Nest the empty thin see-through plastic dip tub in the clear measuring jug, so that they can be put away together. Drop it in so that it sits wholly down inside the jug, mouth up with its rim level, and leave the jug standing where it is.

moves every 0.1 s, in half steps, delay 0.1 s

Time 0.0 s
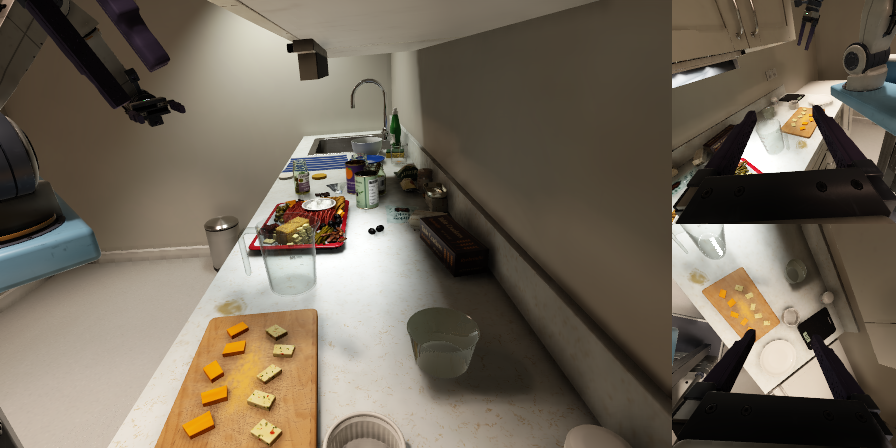C522 R459498335543590508575469442080e374434374 L400514466559507420420512442080e344451477

hold
R500504500 L500504500
R500512500e500512500 L500512500e500512500
R500526500e500526500 L500526500e500526500
R500540500e500542500 L500540500e500540498
R500552500e500550500 L500552500e500550502
R500564500e500552500 L500562500e504558506
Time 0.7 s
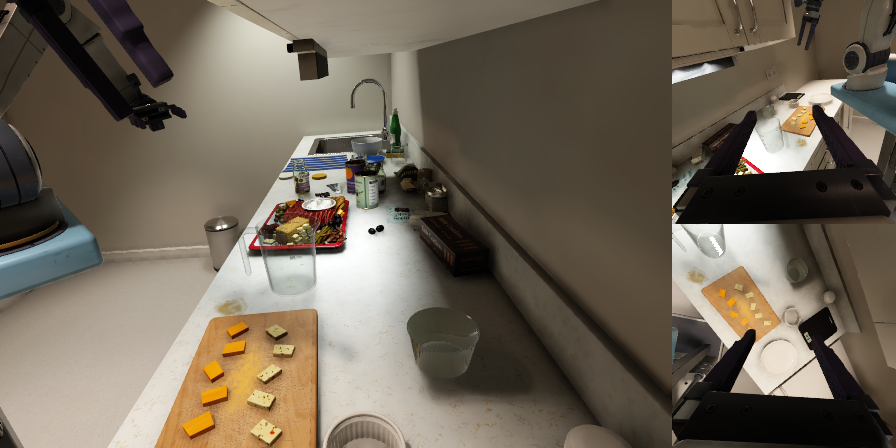C522 R459502335543590508575470442080e374437374 L400517466559507420420512442080e344454477

R500562500e500552500 L500562500e502558506
R500556500e500552500 L500558500e502554502
R500552500e500552500 L500552500e500552500
R500552500e500552500 L500552500e500552500
R500550500e500552500 L500550500e500550498
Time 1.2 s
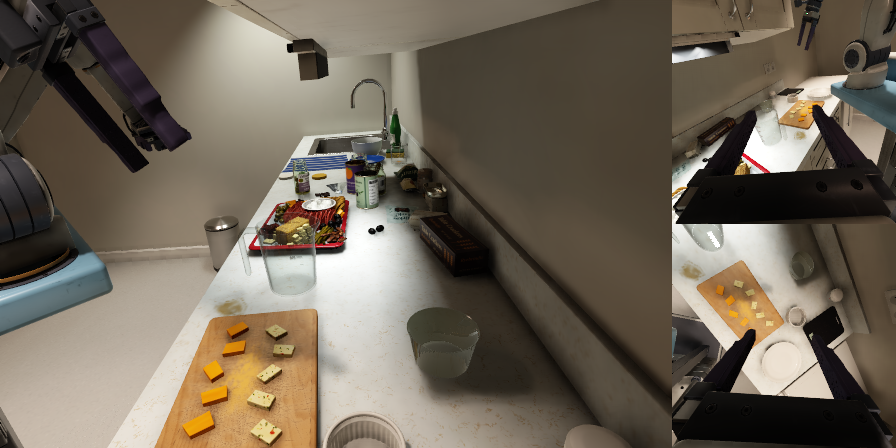C522 R459515335543590508575470442080e374449373 L400530466559507420420512442080e344466478

R500550500e500552500 L500550500e500552498
R500550500e500552500 L500550500e500552498
R500552500e500552500 L500552500e500552500
R500550500e500552500 L500550500e500552500
R500550500e500552500 L500552500e500552500
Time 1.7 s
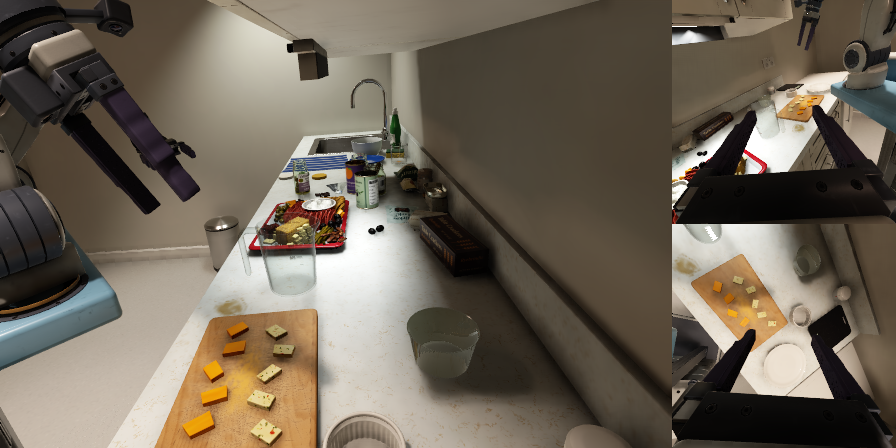C522 R459526335543590508575470442080e374460373 L400541466559507420420512442080e344477478

R500550500e500552500 L500552500e500552498
R500552500e500552500 L500552500e500552500
R500550500e500552500 L500550500e500550498
R500546500e500552500 L500546500e498548496
R500536500e498550502 L500536500e496542492
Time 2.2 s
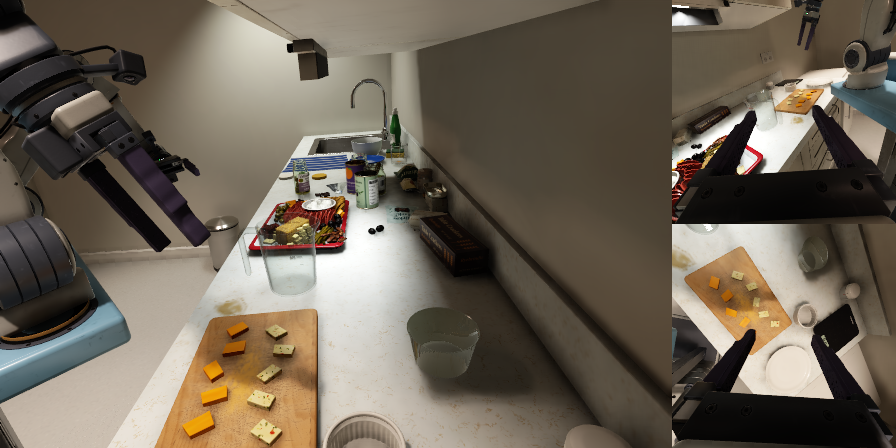C522 R459537335543590508575470442080e374471373 L400552466559507420420512442080e344489478

R500522500e498534502 L500522500e496528492
hold
hold
hold
R504504500502500500496
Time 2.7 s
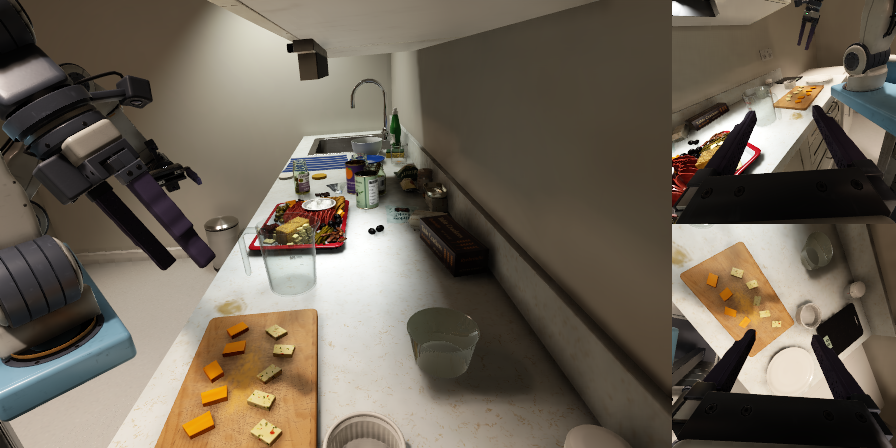C522 R459541335543590508575469442080e373478374 L400557466559507420420512442080e343494477

R526514506508500498500
R554524511516502496494
R582538519524502492500
R602544521530502490495
R612548524534502490500
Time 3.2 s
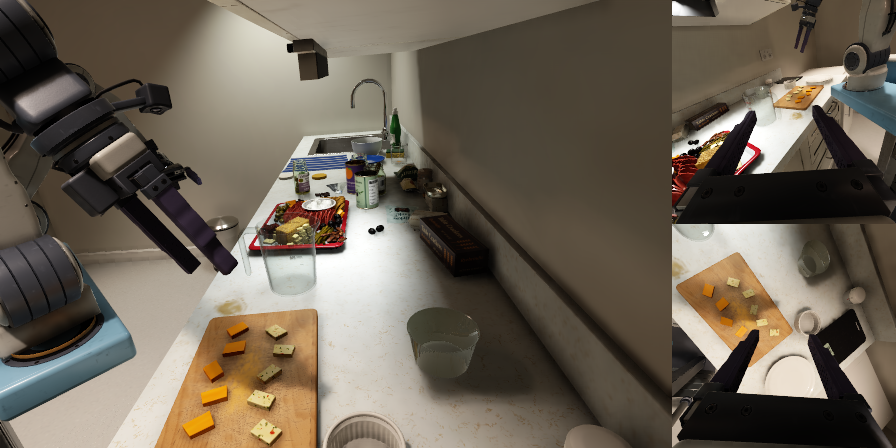C522 R467545336545588515574473439070e379476369 L400557466559507420420512442080e344494477

R618550524536502490494
R618550524536502490500
R618550524536502490494
R618550524536502488500
R618548526536502490495
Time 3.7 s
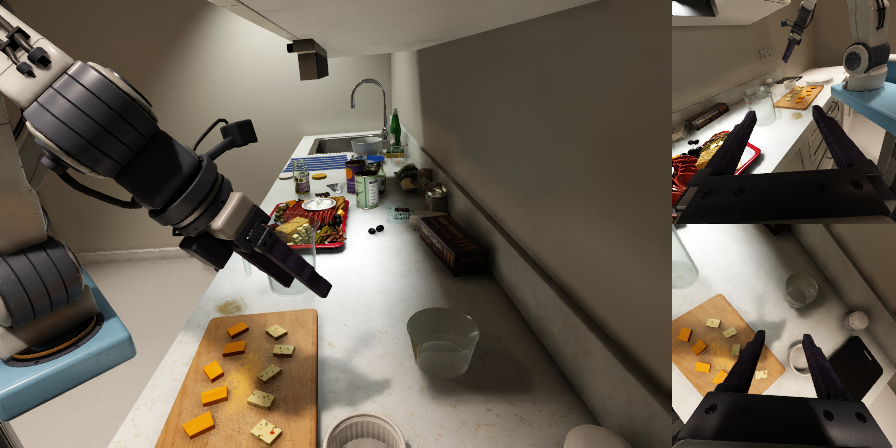C522 R491556342550579536572485432053e401478355 L400557466559507420420512442080e344494477

R616548524534502490500
R610544522534500490497
R592538519528500492500
R570528513522500492500
R542514507
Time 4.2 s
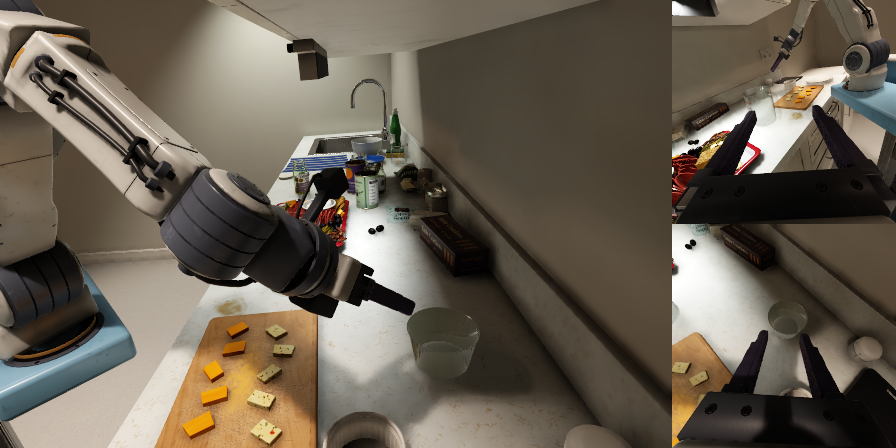C522 R515566347555565553571498430045e424488344 L401557466559507420420512442080e344494477

R520506504
R506500500502502498500
hold
hold
R508508508494500508500
